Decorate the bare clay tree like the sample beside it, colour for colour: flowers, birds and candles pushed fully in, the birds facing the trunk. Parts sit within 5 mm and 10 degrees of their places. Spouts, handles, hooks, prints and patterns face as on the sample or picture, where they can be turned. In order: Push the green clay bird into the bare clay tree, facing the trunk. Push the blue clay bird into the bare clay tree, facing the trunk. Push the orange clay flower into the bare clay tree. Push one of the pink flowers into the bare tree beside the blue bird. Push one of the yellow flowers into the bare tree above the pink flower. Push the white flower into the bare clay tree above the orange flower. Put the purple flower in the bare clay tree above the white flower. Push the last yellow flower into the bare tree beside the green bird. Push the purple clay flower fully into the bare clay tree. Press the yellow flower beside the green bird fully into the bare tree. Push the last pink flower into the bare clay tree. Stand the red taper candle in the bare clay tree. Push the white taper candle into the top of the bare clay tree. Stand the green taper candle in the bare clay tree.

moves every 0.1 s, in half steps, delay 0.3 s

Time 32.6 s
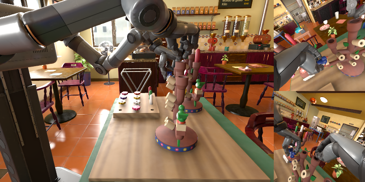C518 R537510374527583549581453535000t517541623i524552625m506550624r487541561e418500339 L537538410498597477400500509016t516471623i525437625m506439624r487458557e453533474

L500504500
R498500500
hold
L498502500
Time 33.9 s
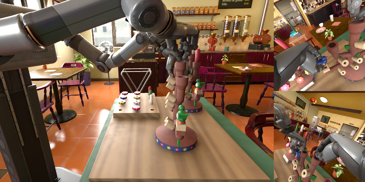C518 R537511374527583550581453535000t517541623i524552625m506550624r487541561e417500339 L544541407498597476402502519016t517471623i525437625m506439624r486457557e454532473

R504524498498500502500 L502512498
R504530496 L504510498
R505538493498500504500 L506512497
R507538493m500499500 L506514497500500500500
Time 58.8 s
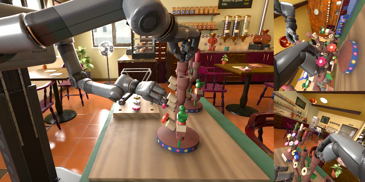C518 R537513372528583549580452535000t515544621i524552625m506554623r486544555e419499341 L529562393584551482481558579029t517478623i526430625m506436624r486457557e414556472

Rt502506499i500496499m500493499r500499504 L530528499499504510500
R509540509501498510500t503517493i499490495m500486495 L530530499
Rt505528486i499484492m500481492r500501500 L515512492500502502500t504473490i498522493m500510496
Rt505527486i499484492r500501498 L498506498t503478492m500506499
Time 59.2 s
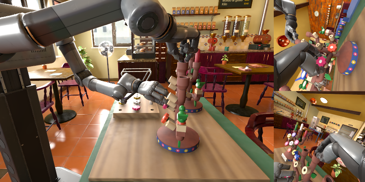C518 R537513372529583548580451535000t515542621i524552625m506557624r487542558e419499341 L531562393581554478482558579028t516478623i526431625m506436623r486457557e421554477

L494500497500500500500i498520493m500507498
Rr500501498 L494498497t504477491i498522493m500508497
R500542502t507525488i499484493r500500498 L494496497498502500500t504476491i498523493m500509496
Ri499484492 L492496497
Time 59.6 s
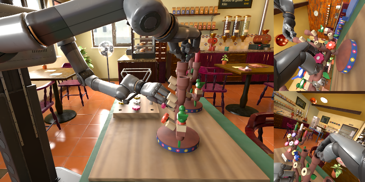C518 R538513373528583549580452536000t514547620i524551624m506553622r487542559e419499341 L533564393580556478482558580008t516466621i525435624m506447621r486457557e423553478

Rt506522489i499486493m500486495r500501498
Rt504514493i499490496m500490498r500501498
Rt503507496i500494498m500494500r500501498
Rt502499500i500498500m500498502r500501498
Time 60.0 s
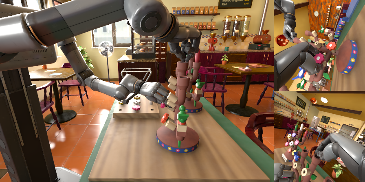C518 R538513373528583549580452536000t515547621i524551625m506553622r486542557e419499341 L533564393580556477482558579008t515467622i525436625m506448622r486457557e422553478

Rt501496500i500499500m500500502r500500499
R502540500t501496500i500499500r500499502 Lt504480493i499517494m500506496
R502530500501502506500i500500499r500498504 L500500498t501493498i500506499m500502499
R502518500r500498505 L504502498500500500500t500501500i500499500m500499500
R502504500502504504500r500499504 L502500500t500501500i500499500m500498500
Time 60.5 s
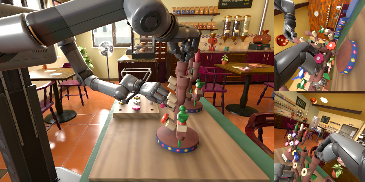C518 R538513373528583549580452536000t515544621i524552625m506553622r486544555e419499341 L533564393580556477482558579008t515467622i525436625m506449622r486457557e422553478

R502490500502506502500t501500500m500499502e492500485 L500500500t500501500i500498500m500497500
R502488500i500499500 Lt500502500i500498500m500497500
Rt501506498i500496499m500497499r500500501 Lt500506500i500495499m500491501r500501502
Rt503518493i499490496m500491495 Lt501514501i501491499m500481502r500501505
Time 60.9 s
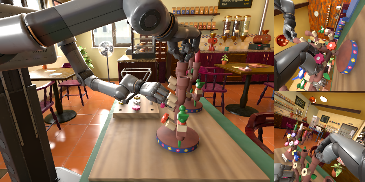C518 R538513373528583548581453534000t515541621i524552625m506553623r487541559e418500340 L533564393580555477482558579012t515469622i525434625m506448622r486457557e422553478

R498500500t500496502i500501501m500500501r500499506 Lt501517501i501487499m500477502r500501505
Rm500501501r500499506 Lt501512501i501490500m500482502r500501505
Rt500495502 Lr500501505
Rt500498501 Li500499500r500501505
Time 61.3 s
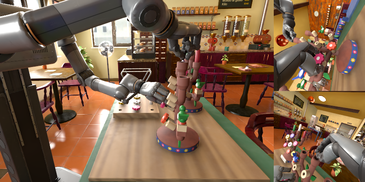C518 R538511373528583548582453532000t516543621i524551624m506551624r487541561e418499339 L533564393580556477482558579024t515475622i526429625m506439623r487458558e422553479

Rt500501500
Ri500499499 Lt501500500m500499500
Rt501502500 L498498500
Rm500499500 L490494501500498498500
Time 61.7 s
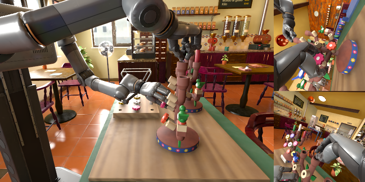C518 R538511373528583549582453532000t516538623i524553626m506552625r487540567e418499339 L533564393580556477482558579050t516487623i527420625m506421625r487460565e422553479

L480490504500498496500
Rt502508497i499493497m500494497r500500499 L476488505501496494500
Rt503520491i499487494m500489493r500500497 L474484505501496494500
Rt505529485i499482492m500485491 L474486505499496494500
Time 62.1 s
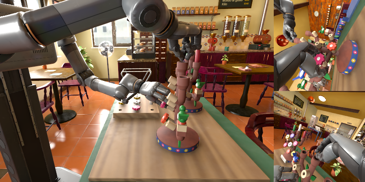C518 R538511373528583548582453532000t516540623i524553625m506552625r487540567e418499339 L532563393580555478482558579050t517487623i527420625m506420625r487460567e421554479

Rt503522490i499487494m500490494r500500497 L476486505499496494500
Rt502512495i499492497m500495498r500500497 L476486505499496494500
Rt501504498i500496499m500499500r500500497 L478488504499498494500
Rt500497500i500500501m500502501r500500497 L488492501
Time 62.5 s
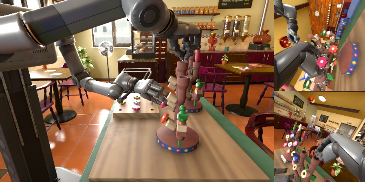C518 R538511373528583549582453532000t516543622i524551624m506548623r487540564e418499339 L526560394583552480483559579050t517487623i527420625m506420625r487460567e414556477

Rt500497500m500502501r500500497
Rr500501498
Ri500499499
Rr500501501
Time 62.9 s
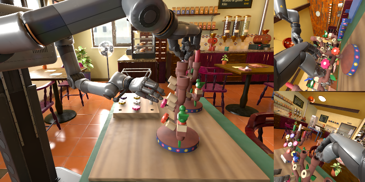C518 R538511373528583549582453532000t516541622i524551625m506549624r487541561e418499339 L522557395585548481484560578050t517487623i527420625m506420625r487460567e408557476

Rt501512496i500494497m500495497r500500502
Rt501507498i500497498m500497498r500501498 Lt500497500i500503500m500503500
Rt500501500i500499500m500500499 Lt500491500i499508500m500508500
R498500500500498500500t500499500m500501500r500500499 Lt500488500i499512500m500512500
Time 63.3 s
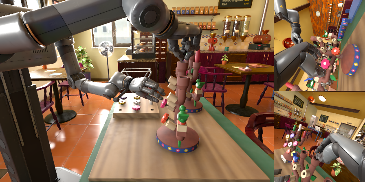C518 R538511373528583549582453532000t516539622i524551625m506550624r487541559e418499339 L522558395585548481484560578050t517487623i527420625m506420625r487460567e408557476

Ri500499500r500499502 Lt500489500i499512500m500512500
R500500500500498498500m500499500 Lt500491500i499512500m500512500
Rr500500502 Lt500491500i500505500m500505500
Rt501501500 Lt500492500i500505500m500505500
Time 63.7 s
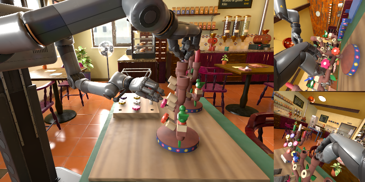C518 R538511373528583549582453533000t516540622i524552625m506550624r487542558e418499339 L522558395585548481484560578037t517480623i526427625m506427625r487460567e408557476

Rr500500501 Lt500499499i500502499m500502499
Ri500498500 Lt501490497i499509498m500509497r500500498
Rt501502501i500498499 Lt500499500i500502500m500502500r500500501
Lt501491498i500504499m500504499r500500499
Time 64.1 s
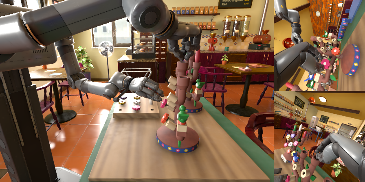C518 R538511372528583549581452534000t516539622i524551625m506550624r487541560e418499339 L522558395585548481484560578016t517469623i525437625m506437625r487460567e408557476

Lt499505502i500497501m500497502r500500501
Lt500501500i500500501m500500501
R500510500500500502500 L500502500t501493498i500504499m500504498r500500498
R502520498 L502502498t500501501i500499500m500499500r500500501
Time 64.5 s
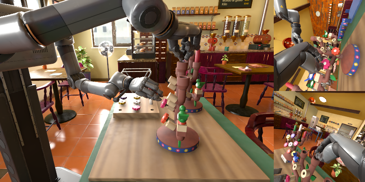C518 R538511373528583549581452534000t516539623i524551625m506550624r487541561e418499339 L522558395585548481484560578006t517464622i525442624m506442624r487460566e408557476

R504526498498500502500 L510508495502498500500r500500501
R506534495498500504500 L517512492502496500500r500500501
R506538495 L521518492
R507538493 L521520494500498502500
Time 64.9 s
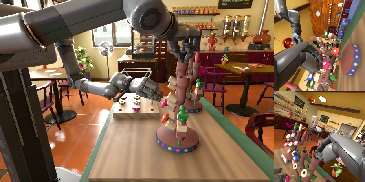C518 R538512373528583549582453533000t517540623i524552625m506550624r487541561e418499339 L522558395585548481484560578002t518462622i524444624m506444623r487460566e408557476

R508538495499500506500 L524520495
L530524497502498504500
R510538495 L532528497i500499501
L530528497m500499501
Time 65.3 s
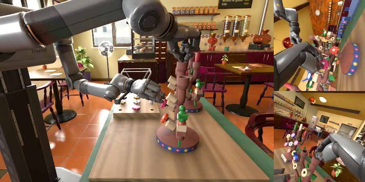C518 R538512373528583549581452534000t517540623i524552625m506551623r487541561e419498341 L524559393586548483482560578009t517466624i525440624m506441624r487460567e409557471

L526526497
Lt502502501
Rt502512495i499492497m500490496 L516518500
Rt503524489i499486494m500484493 L510512499500500502500i500497501
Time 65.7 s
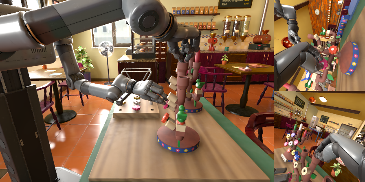C518 R537513372529583548581452534000t517540623i524552625m506554624r487541561e419498341 L527561393586548483482559578008t516466623i525441624m506440624r487460567e411557469

Rt505529485i499483492m500482491r500501498 L504506500
Rt505526486 L500500500500500500500i500497501
Rm500485493r500501497 L500498498
Rt505524487 Li500501500
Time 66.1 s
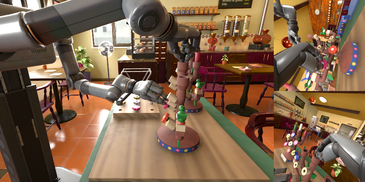C518 R538513372529583548581452534000t516542622i524552625m506553624r487541561e419498341 L527561393586549483482559578009t516466624i525441625m506440625r487460567e410557470

Rr500501498 Lt499499499
Li500502499
Rt504518491i499486494m500488495r500501498
Rt503510495i499491496m500492498r500501498 L504504498
